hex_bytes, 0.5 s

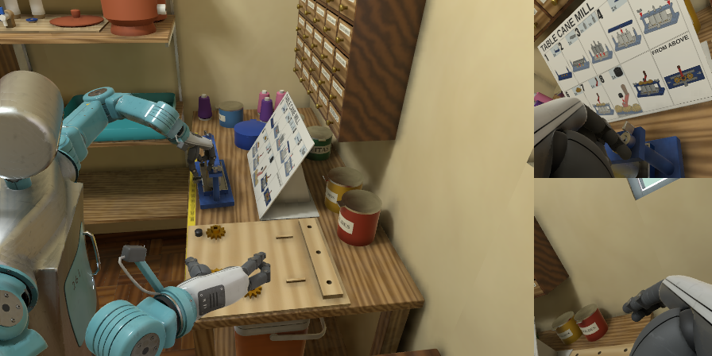R -55 468 479, -3 40 92, 100 -2 4, 96, tips 15 -12 123, 21 106 124, 4 106 125. L -179 626 1026, 0 100 0, -70 0 -72, 20, tips 15 -21 124, 17 -69 125, 6 -43 74. Base. Camera 1616, 1 54 84, 100 -3 0

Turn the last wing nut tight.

80080080080080080000080080080080080080080080080084C67A8057F281178DC5A8008008007EA7D7808800800800800800800
